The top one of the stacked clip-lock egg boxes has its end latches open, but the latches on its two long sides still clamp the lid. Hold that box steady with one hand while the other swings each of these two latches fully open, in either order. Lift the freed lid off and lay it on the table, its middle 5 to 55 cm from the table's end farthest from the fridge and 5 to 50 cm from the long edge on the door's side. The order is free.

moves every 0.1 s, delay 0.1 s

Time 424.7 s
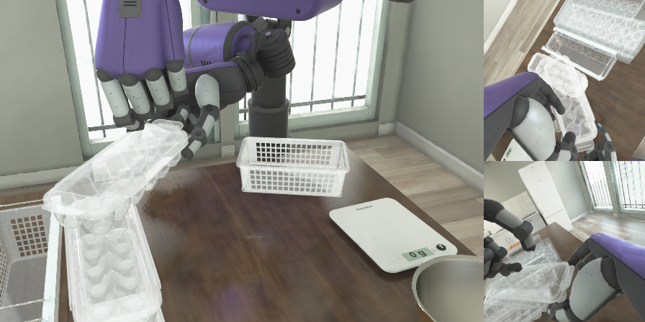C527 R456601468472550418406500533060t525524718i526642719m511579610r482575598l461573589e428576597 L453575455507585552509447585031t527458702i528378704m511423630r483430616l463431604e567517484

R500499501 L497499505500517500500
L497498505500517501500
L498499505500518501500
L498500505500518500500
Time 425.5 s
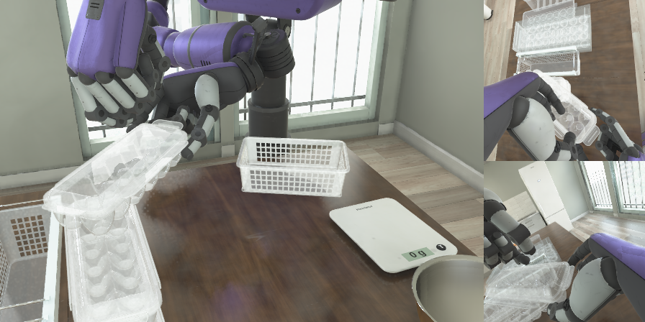C527 R456601468472550418406500533060t525524718i526642719m511579610r482575598l461573589e428575597 L451575457534584543552445566031t527458702i528378704m511423630r483430616l463431604e559517486

L496500505501517500500e473499506
L493501504501517498500
L491502502500517497500
L491502503500518497500
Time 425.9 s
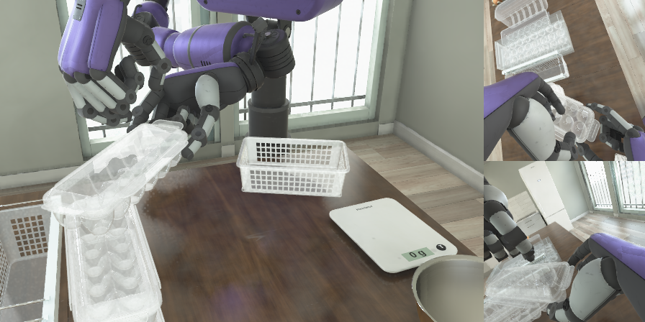C527 R456602468472551418406500533060t526524718i526642719m511579610r482575598l461573589e428576597 L450576458546582533566443549031t527458702i528378704m511423630r483430616l463431604e554516487

L492502503500518497500
L492503503500517497500
L491503503500517497500
L491503503500517497500
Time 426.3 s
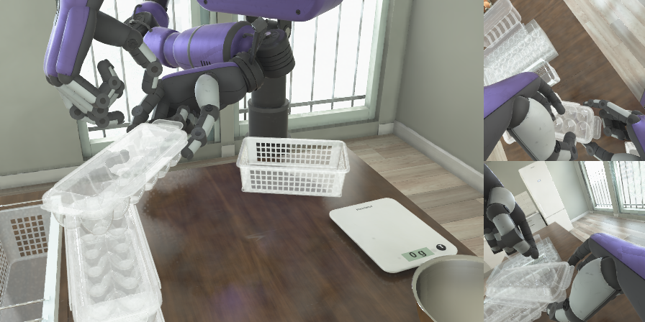C527 R456601468472550418406500533060t527524718i526642719m511579610r482575598l461573589e428576597 L447577457558579520574439528031t527458702i528378704m511423630r483430616l463431604e542515491

L492502504500518497500
L492502504500518497500
L493503504500518497500e463499520
L493503503500517497500e462499521
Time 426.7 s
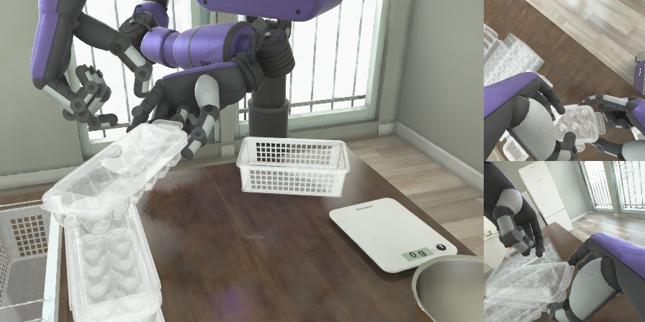C527 R456601468472550418406500533060t527524718i526642719m511579610r482575598l461573589e428576597 L444578457565575505575434507031t527458702i528378704m511423630r483430616l463431604e532514496

L492504503500517496500e459498524
Re500502498 L491509502499517495500e455503527
L491511499497517493500
L491507498497516493500
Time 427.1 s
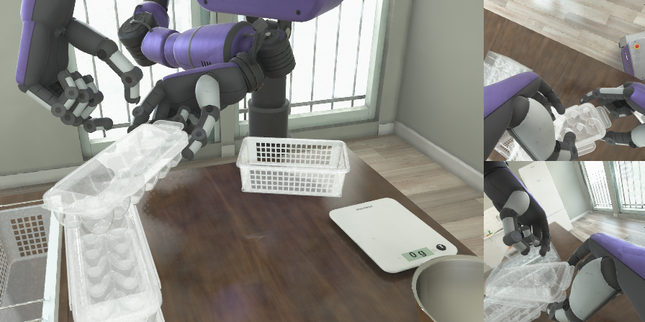C527 R456602468472551419406500533060t527524718i526642719m511579610r482575598l461573589e428576597 L440581456570571488570429487031t527458702i528378704m511423630r483430616l463431604e522513502

L491510501497516493500
L492511500497516494500
L497508500497511496500
hold
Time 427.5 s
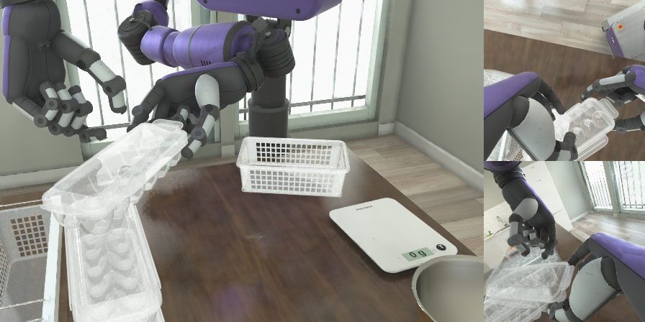C527 R456601468471550418406500533060t527524718i526642719m511579610r482575598l461573589e428575597 L436585453572563470557422474031t527458702i528378704m511423630r483430616l463431604e509514511

hold
hold
hold
hold
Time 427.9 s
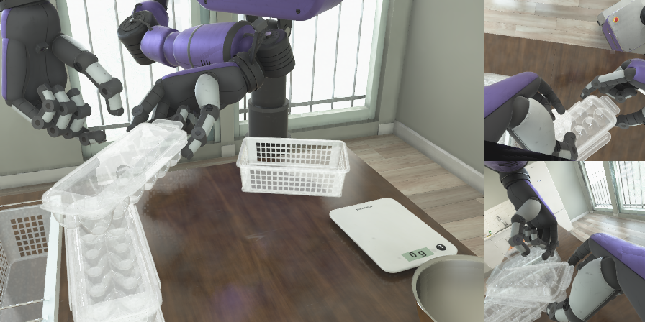C527 R456601468471550418406500533060t527524718i526642719m511579610r482575598l461573589e428575597 L435585452571561465555421473031t527458702i528378704m511423630r483430616l463431604e509514511

Rt501535495 L502500504
hold
L502501503
hold
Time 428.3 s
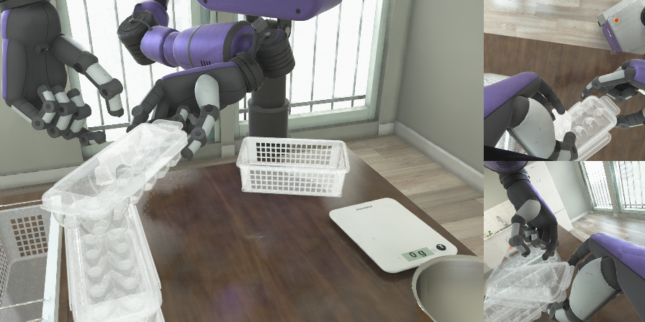C527 R456601468471550418406500533060t526524718i526642719m511579610r482575598l461573589e428575597 L435585452571561466555421473031t527458702i528378704m511423630r483430616l463431604e509515511

hold
hold
L502508503499500499500
L503517503499501497500
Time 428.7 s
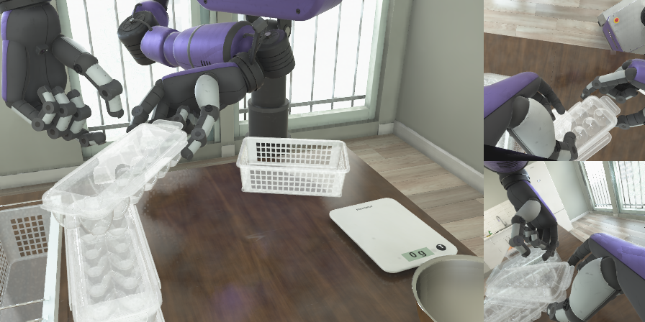C527 R456601468471550418406500533060t526524718i526642719m511579610r482575598l461573589e428575597 L435585452571561466555421473031t527458702i528378704m511423630r483430616l463431604e509515511

L503522503499501496500
L504520502498501496500
L506515503497501497500
L508510502
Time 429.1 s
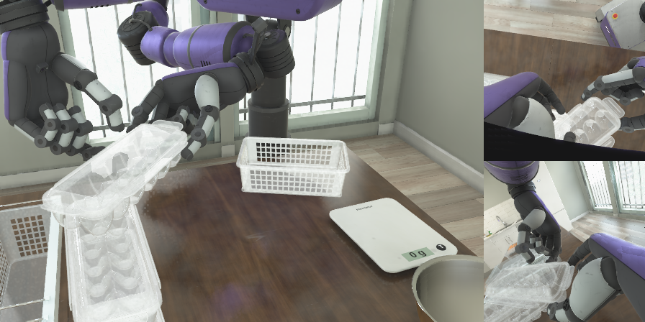C527 R456602468471550418406500533060t526524718i526642719m511579610r482575598l461573589e428575597 L435593451574557465551418474031t527458702i528378704m511423630r483430616l463431604e503519515

L510505501498501499500
L513502499
L513500500500500499500
L511499500500500499500
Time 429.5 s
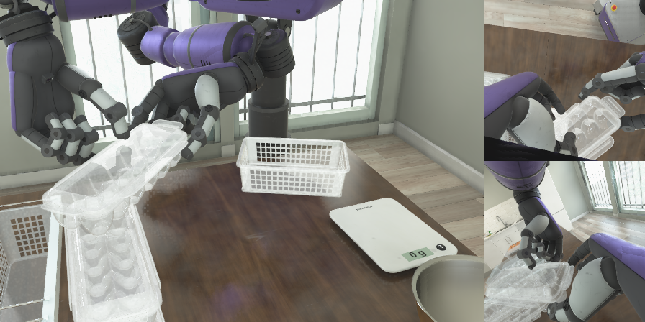C527 R456601468471550418406500533060t526524718i526642719m511579610r482575598l461573589e428575597 L438596450576553462548415476031t527458702i528378704m511423630r483430616l463431604e506522512

L507500501
hold
hold
Lt501496495i501505494
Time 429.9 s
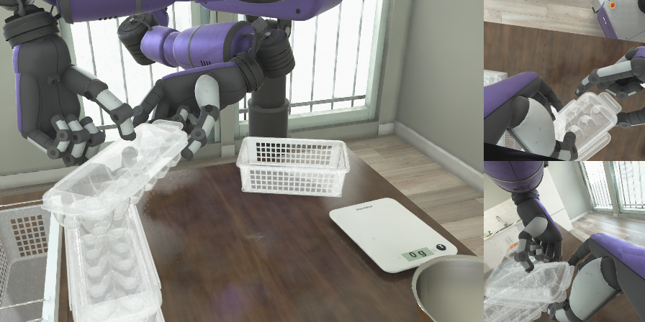C527 R456601468471550418406500533060t526524718i526642719m511579610r482575598l461573589e428575597 L441596449576553462547415476031t527458702i528378704m511423630r483430616l463431604e509522511

Lt501495494
L503499503t501496495
Li500498502
hold
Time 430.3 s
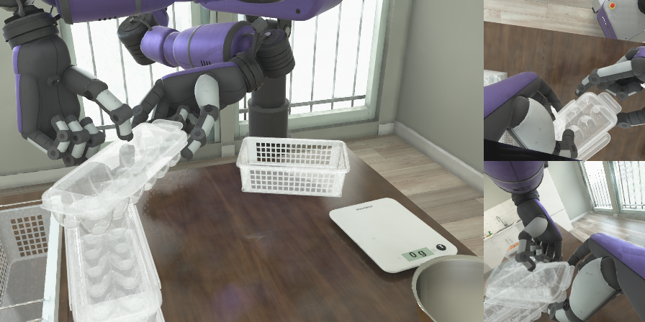C527 R456601468471550418406500533060t526524718i526642719m511579610r482575598l461573589e428575597 L441596449576553462547415476025t528453696i528381699m511423630r483430616l463431604e508522511

Lt501499500
Lt501498500
Lt501497500
Lt500498500
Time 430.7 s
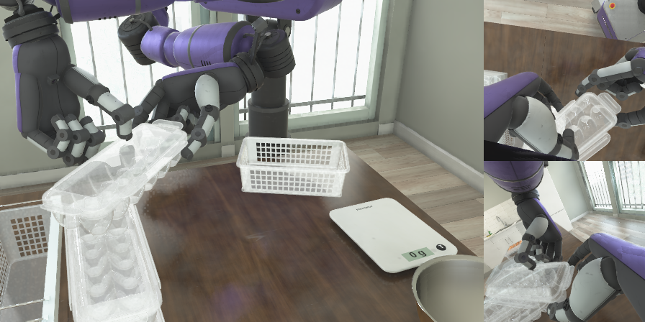C527 R456601468471550418406500533060t526524718i526642719m511579610r482575598l461573589e428575597 L441596450576553462547415476025t529453696i528378701m511423630r483430616l463431604e508522511

hold
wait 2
Lt500494500
Rt503535495 Lt500491500
Lt500493500
